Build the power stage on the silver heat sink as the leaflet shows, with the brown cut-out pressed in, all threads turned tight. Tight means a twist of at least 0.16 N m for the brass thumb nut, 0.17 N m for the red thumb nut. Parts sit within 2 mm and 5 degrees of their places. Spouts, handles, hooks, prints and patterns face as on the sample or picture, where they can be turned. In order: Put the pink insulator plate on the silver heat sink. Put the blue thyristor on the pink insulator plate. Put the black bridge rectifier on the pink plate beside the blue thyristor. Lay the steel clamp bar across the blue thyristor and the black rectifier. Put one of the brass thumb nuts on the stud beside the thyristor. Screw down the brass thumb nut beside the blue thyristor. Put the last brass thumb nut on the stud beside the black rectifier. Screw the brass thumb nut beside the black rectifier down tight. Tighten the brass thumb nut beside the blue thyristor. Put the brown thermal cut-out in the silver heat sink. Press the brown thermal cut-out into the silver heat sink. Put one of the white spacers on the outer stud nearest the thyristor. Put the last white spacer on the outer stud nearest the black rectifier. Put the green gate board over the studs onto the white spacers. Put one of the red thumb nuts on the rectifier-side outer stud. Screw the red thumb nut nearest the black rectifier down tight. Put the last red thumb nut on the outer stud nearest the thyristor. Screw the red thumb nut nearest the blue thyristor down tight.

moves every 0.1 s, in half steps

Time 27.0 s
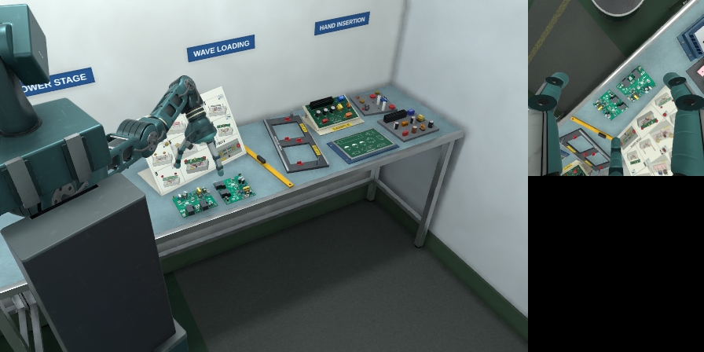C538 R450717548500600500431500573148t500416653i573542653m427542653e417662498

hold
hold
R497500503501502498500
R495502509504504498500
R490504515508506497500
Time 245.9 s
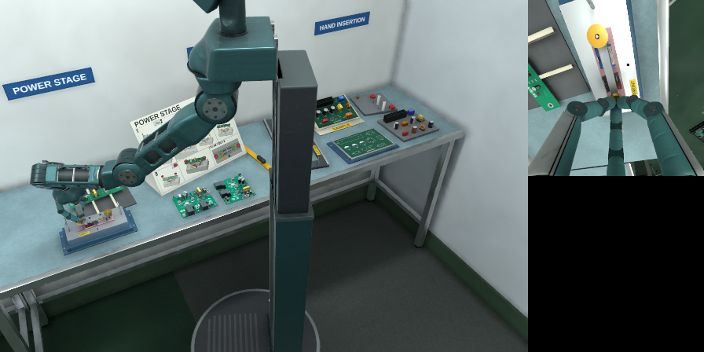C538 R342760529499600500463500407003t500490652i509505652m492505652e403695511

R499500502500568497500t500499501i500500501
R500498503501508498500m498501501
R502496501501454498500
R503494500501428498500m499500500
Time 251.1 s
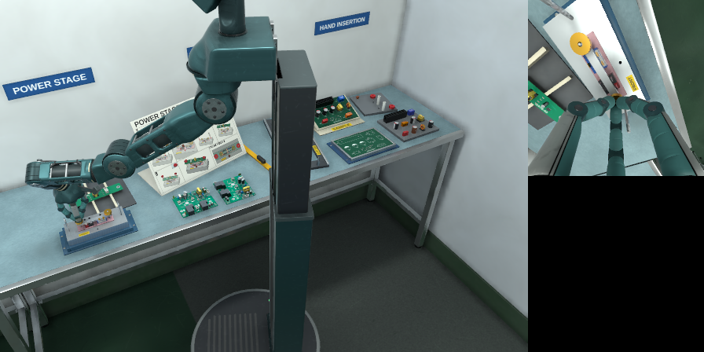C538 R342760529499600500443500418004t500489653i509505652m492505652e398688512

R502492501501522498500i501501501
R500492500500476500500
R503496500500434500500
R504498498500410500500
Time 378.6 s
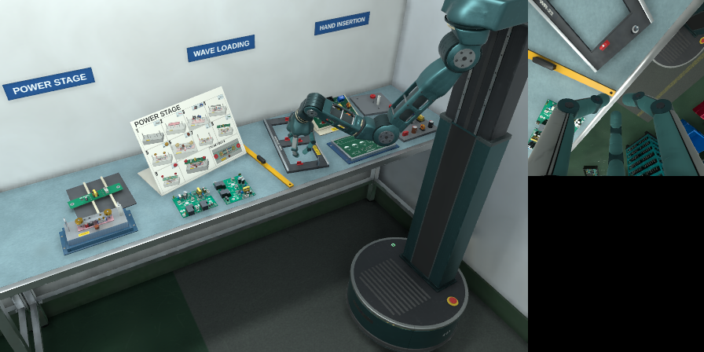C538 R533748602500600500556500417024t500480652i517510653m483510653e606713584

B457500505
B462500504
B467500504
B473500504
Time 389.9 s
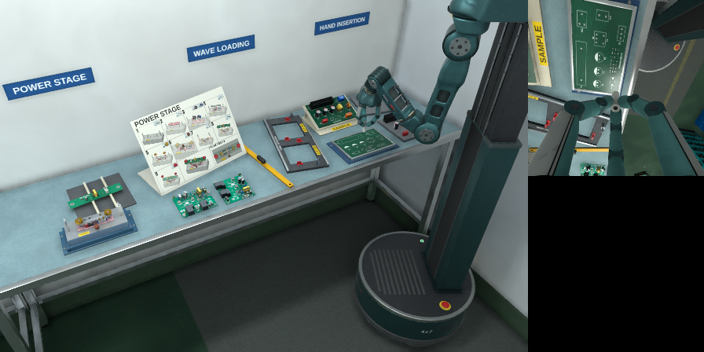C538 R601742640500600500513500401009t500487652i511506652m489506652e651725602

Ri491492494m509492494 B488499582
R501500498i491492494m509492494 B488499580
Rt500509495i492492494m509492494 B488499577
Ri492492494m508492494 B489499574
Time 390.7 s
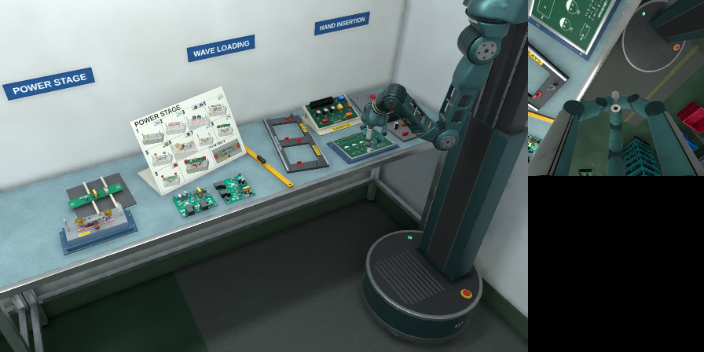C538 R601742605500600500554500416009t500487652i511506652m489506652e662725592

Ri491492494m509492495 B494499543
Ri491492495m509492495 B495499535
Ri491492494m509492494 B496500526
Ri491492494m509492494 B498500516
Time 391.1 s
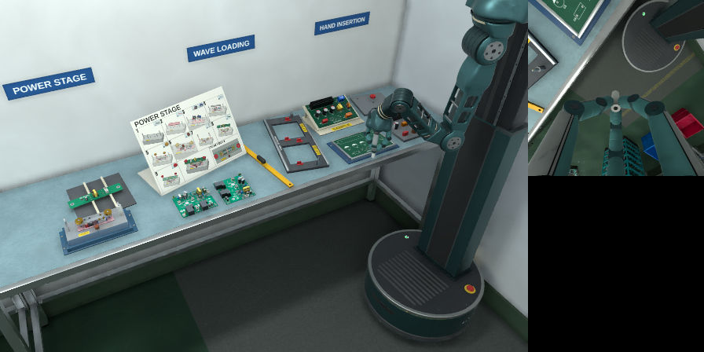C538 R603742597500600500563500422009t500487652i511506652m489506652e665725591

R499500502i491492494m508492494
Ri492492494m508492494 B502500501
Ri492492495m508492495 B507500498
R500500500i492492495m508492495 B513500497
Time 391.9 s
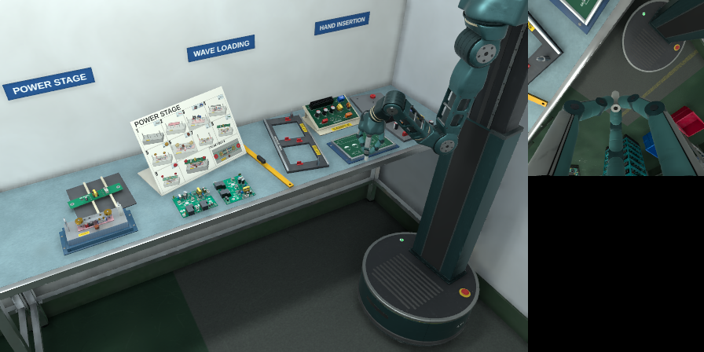C538 R594742592500600500562500422009t500487652i511506652m489506652e656725585

Ri491492494m508492495 B539499490
Ri491492494m508492495 B544499488
Ri491492494m508492495 B549499489
Ri492492494m508492495 B553499488
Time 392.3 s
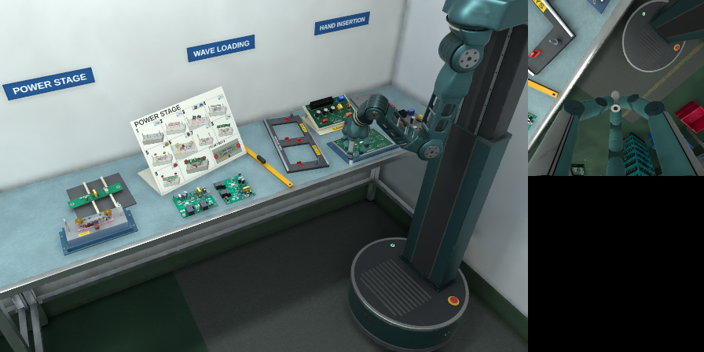C538 R578741586500600500559500419009t500487652i511506652m489506652e639725577

Ri492492494m508492495 B556499486
Rt500508496i492492494m508492495 B560499485
Ri492492495m508492495 B563499484
Rt500509496i492492495m508492495 B567499482
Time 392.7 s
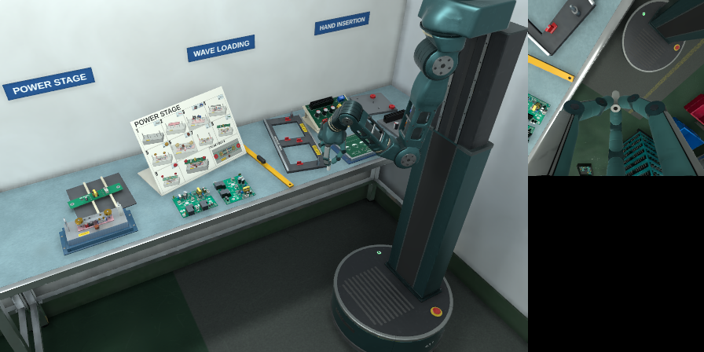C538 R555742578500600500555500417009t500487652i511506652m489506652e616725566

Ri492492495m508492495 B569499481
Ri492492495m508492495 B571499481
R497500500501502498500i492492495m508492495 B572499480
Ri492492495m508492495 B573498480
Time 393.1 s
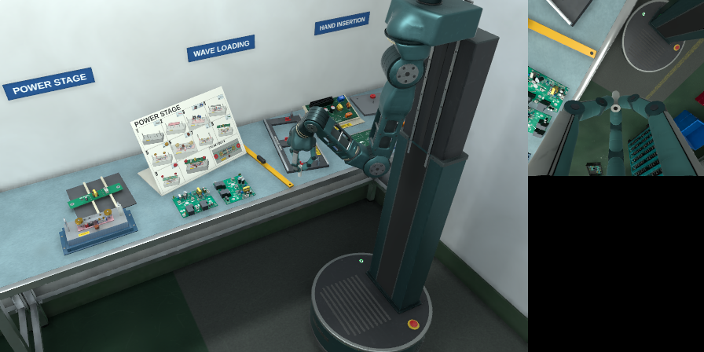C538 R527742570500600501550500413009t500487652i511506652m489506652e588725554

R502500501500500500500i492492495m508492495 B574498479
Ri492492495m508492495 B575498481
Ri492492495m508492495 B575499482
R498500499i492491495m508492495 B574499481
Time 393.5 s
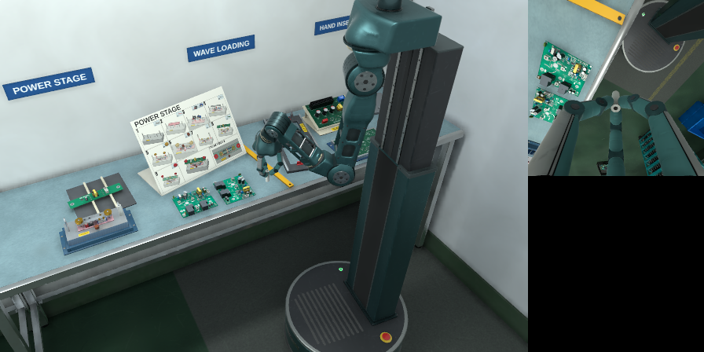C538 R498742563500600501545500410009t500487652i511506652m489506652e557725543

Ri492491495m508492495 B573498480
Ri492491495m508492495 B572498479
Ri492491495m508492495 B570499482
Ri492491495m508492495 B567499484
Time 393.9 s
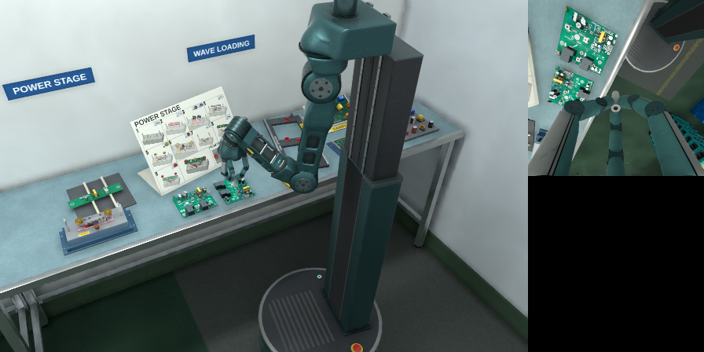C538 R469742558500600501539500408009t500487652i511506652m489506652e527725535

Ri492491494m508492495 B565499483
Ri492491494m508492495 B562499483
Ri492491494m508492495 B560499484
Ri492492495m508492495 B556499485
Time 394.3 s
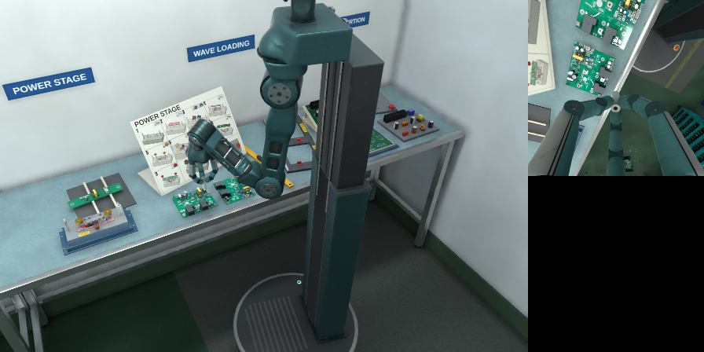C538 R447742555500600501535500406009t500487652i511506652m489506652e501725529

Ri492492495m508492495 B551499486
Ri492492495m508492495 B547499488
Ri492491495m508492495 B543499490
Ri492491495m508492495 B538499491
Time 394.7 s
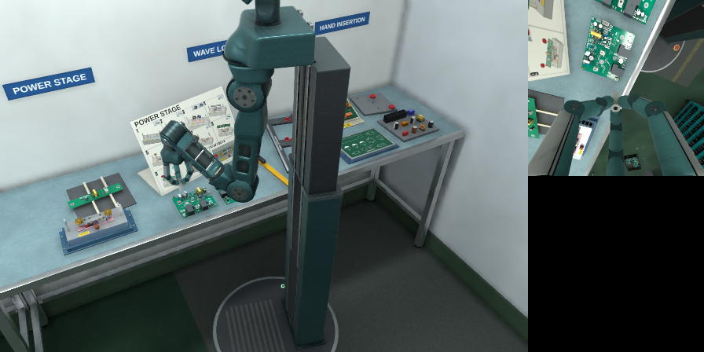C538 R424742554500600501530500405009t500487652i511506652m489506652e480725526

Ri492491494m508492495 B533500492
Ri492491494m508492495 B527500494
Ri492491494m508492495 B522500495
Ri492491495m508492495 B517500495
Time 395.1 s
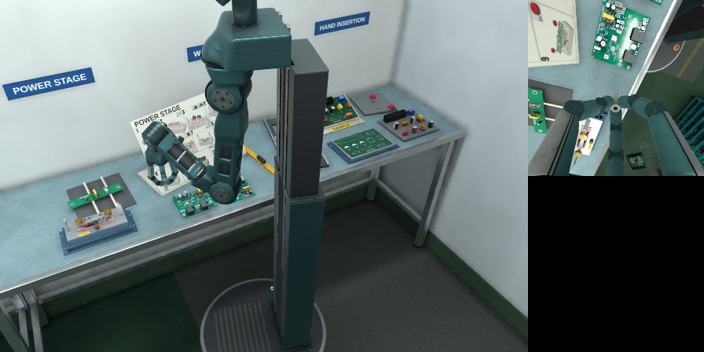C538 R413742553501600501528500404009t500487652i511506652m489506652e468725524

Ri492491495m508492495 B512500497
Ri492491495m508492495
Ri492491494m508492495 B502500494
Ri492491494m508492495 B504500483
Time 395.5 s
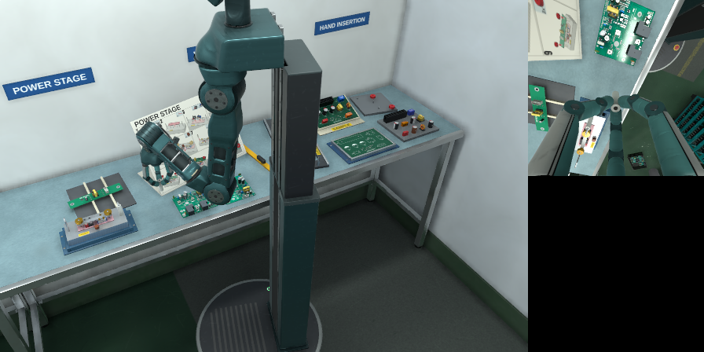C538 R410742553501600501528500404009t500487652i511506652m489506652e465725524

Ri492491494m508492495 B508499467
Ri492491495m508492495 B512499454
R495502503i492491495m508492495 B516499444
Ri492491495m508492495 B519499436
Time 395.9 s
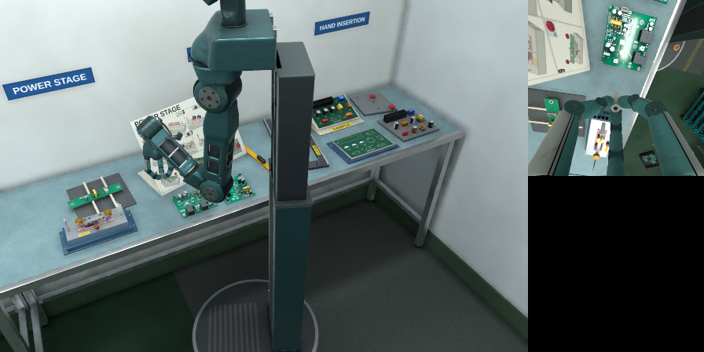C538 R410741561500600501518501402009t500487652i511506652m489506652e460725527

Ri492491494m508492495 B520499430
Ri492491494m507492495 B520499429
Ri492491494m507492495 B519498430
Ri492491495m507492495 B518499434
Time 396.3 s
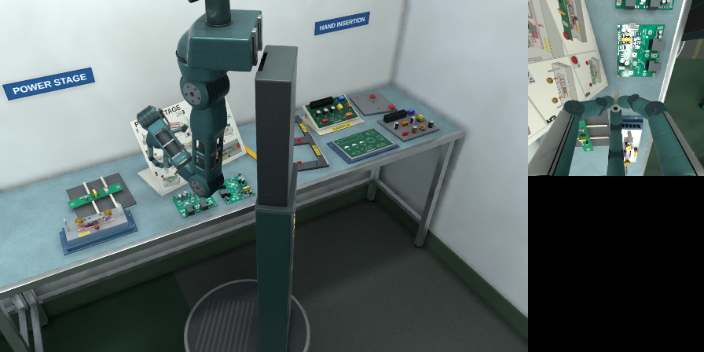C538 R411742580501600500494500400009t500487652i511506652m489506652e452725533

Ri492491495m507492495 B516499442
Ri492491495m507492495 B513499452
Ri492491494m507492495 B509499464
Ri492491494m507492495 B505499479
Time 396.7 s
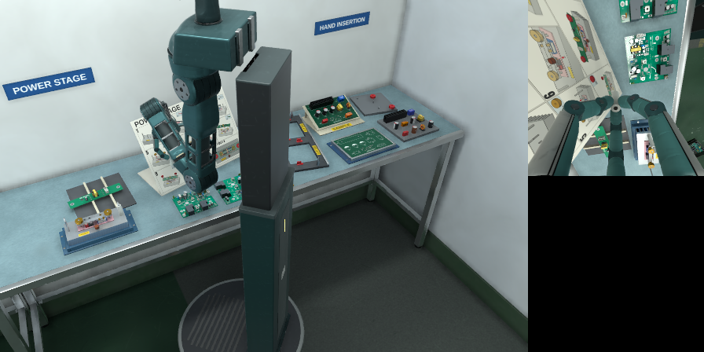C538 R414742591501600500479500402009t500487652i511506652m489506652e448725538

R503498497i492491494m507492495
Ri492491495m507492496
R500500497i492491495m507492496
Ri492491494m507492495
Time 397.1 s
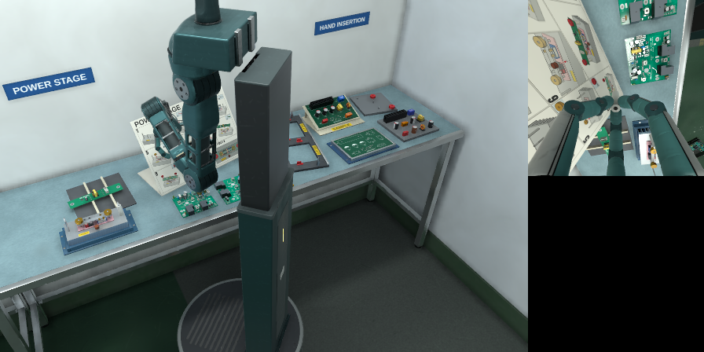C538 R414742591500600500478500402009t500487652i511506652m489506653e448725539

Ri492491495m508492495
Ri492491495m508492495
Ri492491495m507492495
Ri492491494m507492495
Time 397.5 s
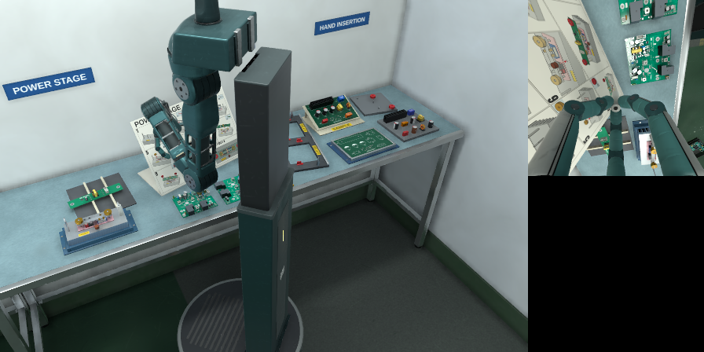C538 R414742591501600500478500402009t500487652i511506652m489506652e448725539

Ri492491494m507492495
Ri492491494m507492495
R497500497i492491495m507492495
R491500492500496500500i492491495m507492495
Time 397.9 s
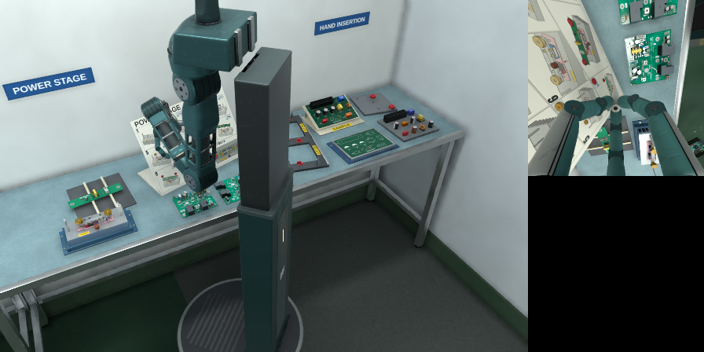C538 R414742591501600500478500403009t500487652i511506652m489506652e448725539

R479500482500490500500i492491495m507492495
R463502469500484500500i492491494m507492495
R445502456500478500500i492491494m507492495
R430502443499472502500i492491494m507492495
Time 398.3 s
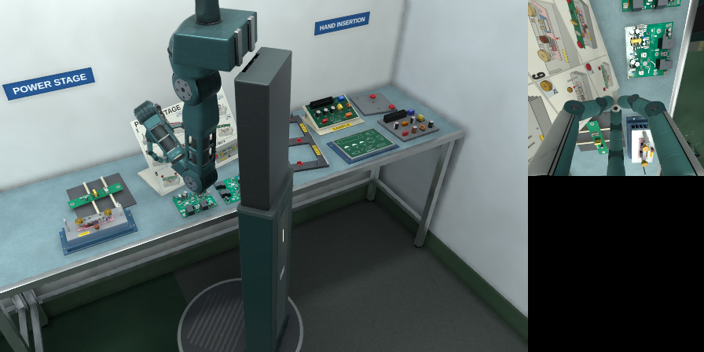C538 R407742585501600501489501401009t500487652i511506652m489506652e447725538

R418502436499470502500i492491495m507492495
R415502430499468502500i492491495m507492495
R412502428499468502500i492491495m507492495
R410502426499470502500i492491494m507492495
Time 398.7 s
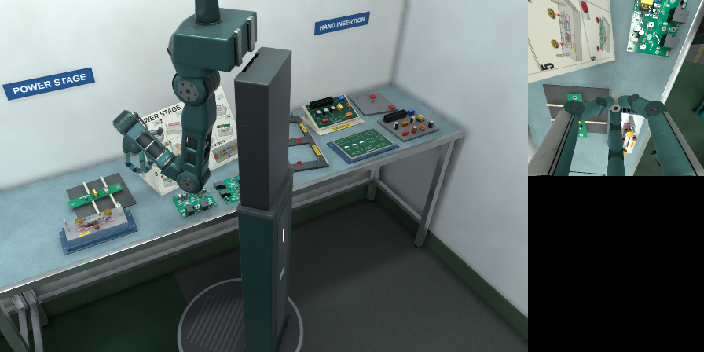C538 R389742570500600501512501401009t500487652i511506652m489506652e441725537

R412502428497474500500i492491494m507492495
R412504428497476500500i492491494m507492495
R411504429499480502500i492491495m507492496
R411502429499482502500i493491495m507492496
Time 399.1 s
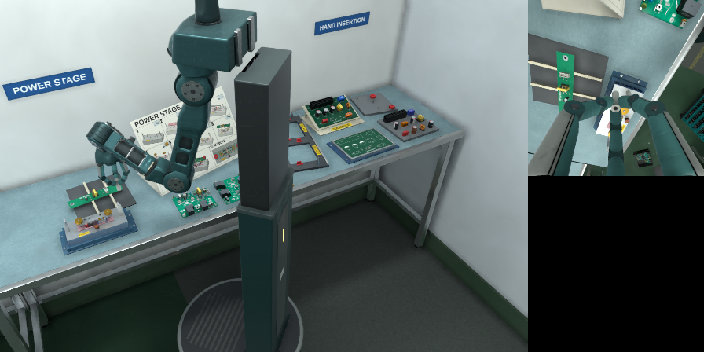C538 R370743554501600500530500405009t500487652i511506652m489506652e429722535

R411502429499484502500i493491495m507492495
R412502428499486502500i492491495m507492495
R413502429499488502500i492491495m507492495
R415502430499490502500i492491494m507492495
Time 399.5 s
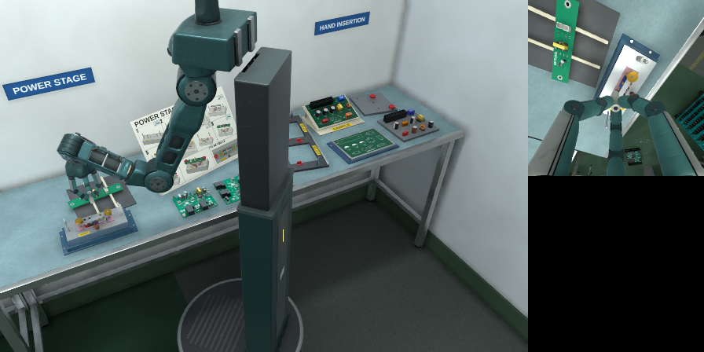C538 R350744539501600500540500408009t500487652i511506652m489506652e415716529

R421502435499492502500i492491494m507492495
R433500446499494502500i492491494m507492495
R448500459i493491495m507492495
R467500474500498503500i493491495m507492495
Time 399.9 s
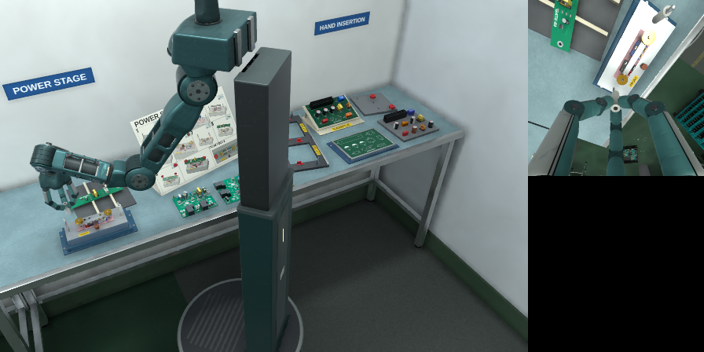C538 R336744527501600500544499410009t500487652i511506652m489506652e404709523

R482500484i493491495m507492495
Ri493491495m507492495
R498498499i493491495m507492495
Ri493491495m507492495
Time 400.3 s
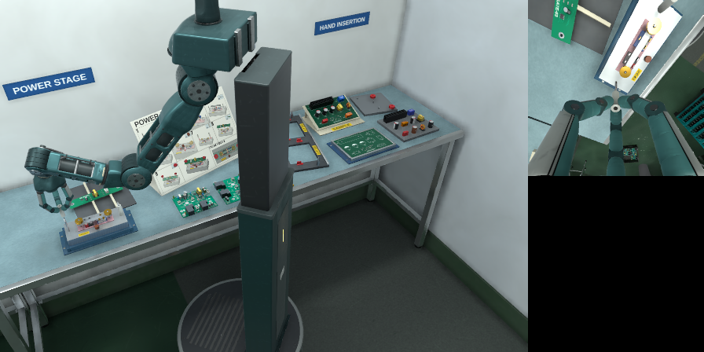C538 R333744524500600500545500411009t500487652i511506652m489506652e402708522

Ri493491495m507492495
Ri493491495m507492495
Ri493491495m507492495
Ri493491495m507492495
Ri493491495m507492495
R500502500i493491495m507492495
R500506500498500499500i493491495m507491496
R500510500i493491495m507491496
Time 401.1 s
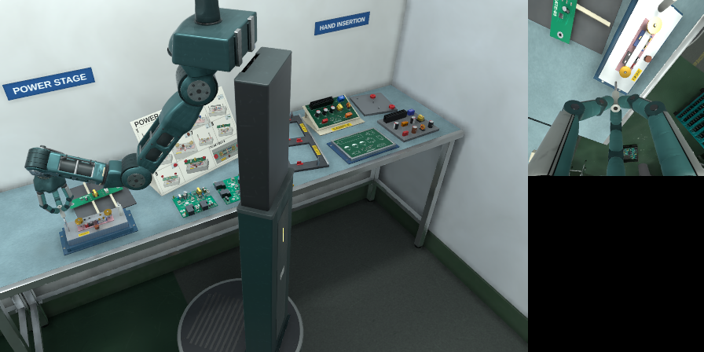C538 R333745524500600500545500410009t500487652i511506652m489506652e402708522

R500510500i493491495m507491495
R500510500i493491495m507491495
R500508500i493491495m507491495
R501506498i493491495m507491495
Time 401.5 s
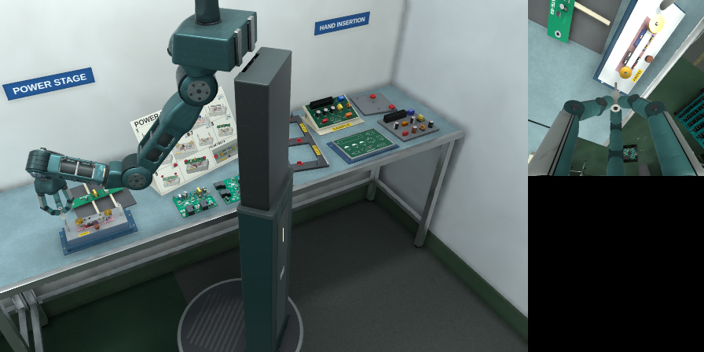C538 R333747524500600499545499410009t500487652i511506652m489506653e403708522

R500504500i493491495m507491495
Ri493491495m507491495
Ri493491495m507491495
Ri493491495m507491495
R500502500i493491495m507491495
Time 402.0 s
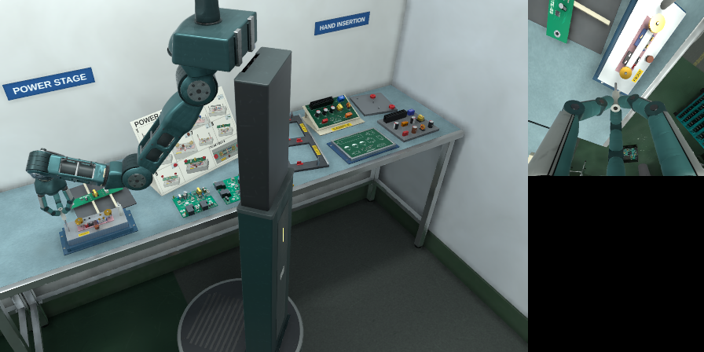C538 R333747524500600499545499410009t500487652i511506652m489506653e403708522

R500512500i493491495m507491495
R502524501i493491495m507491495
R502536501i493491495m507491495
R500544500i493491495m507491495
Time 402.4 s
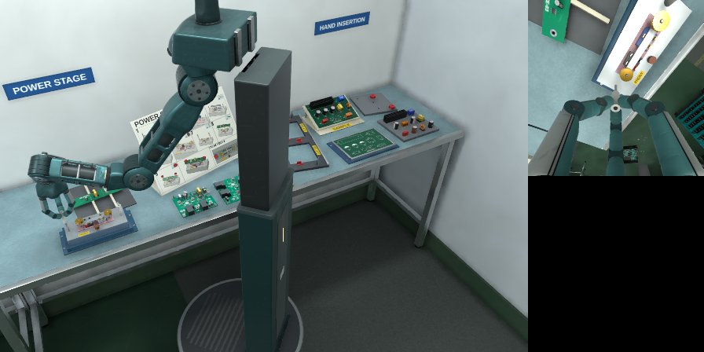C538 R333752524500600499545499410009t500487652i511506652m489506653e404709523

R500548500i493491495m507491495
R500540500i493491495m507491495
R500528500i493491495m507491495
R500516500i493491495m507491495
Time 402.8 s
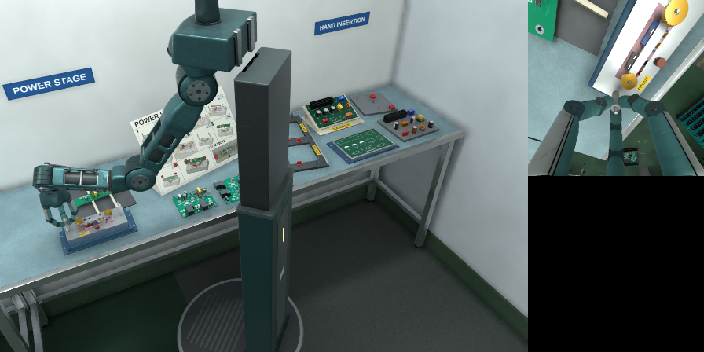C538 R333760524500600499545499410009t500487652i511506652m489506653e405710523

Ri493491495m507491495
Ri493491495m507491495
Ri493491495m507491495
Ri493491495m507491495
Rt500505497i496494497m504495497
Rt500501500i499499500m501499500
Rt500499500i501500500m499500500
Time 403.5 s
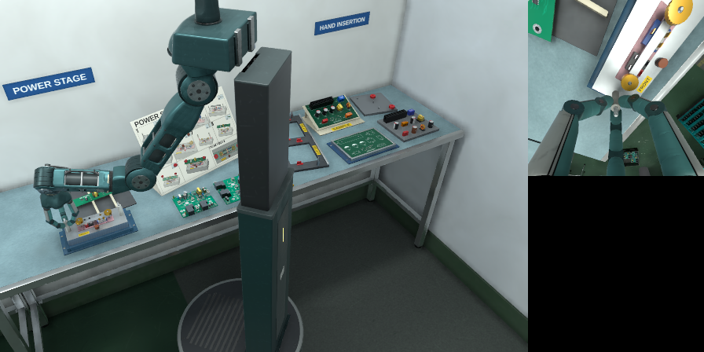C538 R333761524500600499545499410011t500486652i511507653m489507653e405710523

Rt500499500i501501500m499501500
Rt500498499i502501499m498501499
Rt500498500m498501500
Rt500497500i502501500m498501500
Rt500499500i503502500m497502500
R500496500t500499500
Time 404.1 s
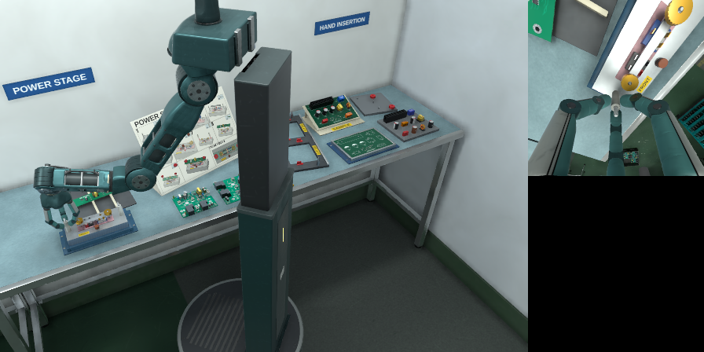C538 R333761524500600499545499410017t500483652i514508652m486508653e405710523

R500488500
R500474500
R500454503500502500500
R503442518500508500500
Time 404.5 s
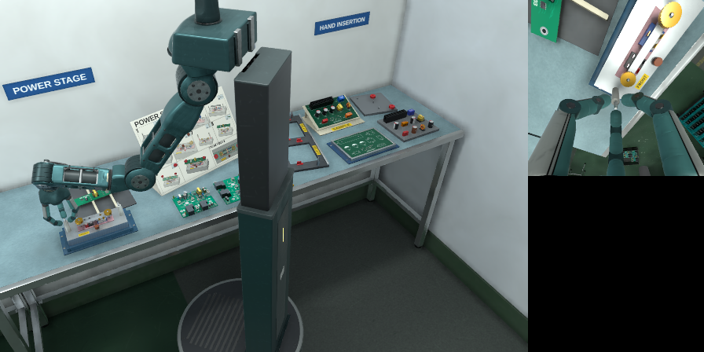C538 R333756524500600499544499410020t500482652i516509652m484509653e405710523

R505442546501522498500
R509460576501538498500
R509500597500548500500
R511532607500552500500
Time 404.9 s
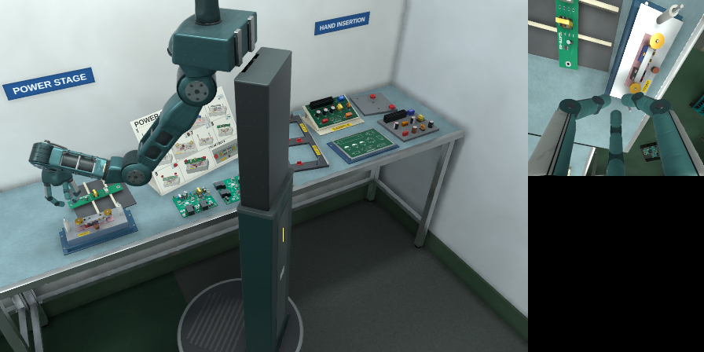C538 R335748539500600500521500402020t500482652i516509652m484509653e402708528

R513546608501554498500
R511548604501554498500
R512550603500552500500
R512546597500548500500
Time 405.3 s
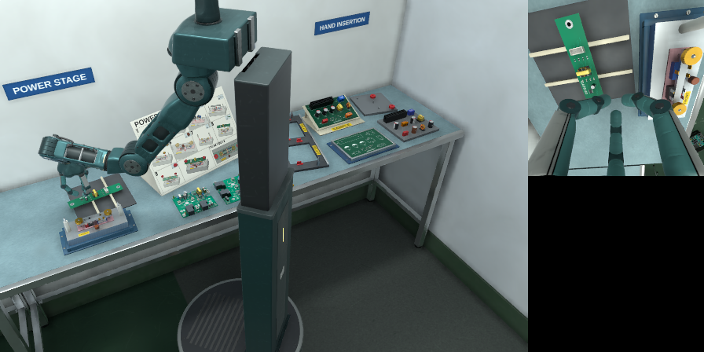C538 R337757559501600499485499401020t500482652i516509652m484509653e399706539

R510538584503542500500
R506530563503532500500
R505520541502520501500
R502510523500512500500
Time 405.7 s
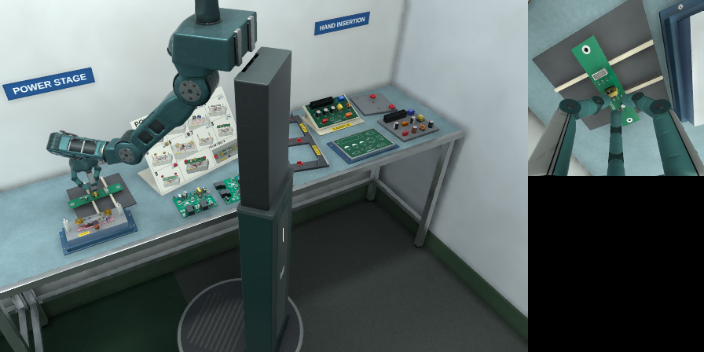C538 R339765576501600500458500409020t500482652i516509652m484509653e396702546

hold
R502500501
hold
R500500500
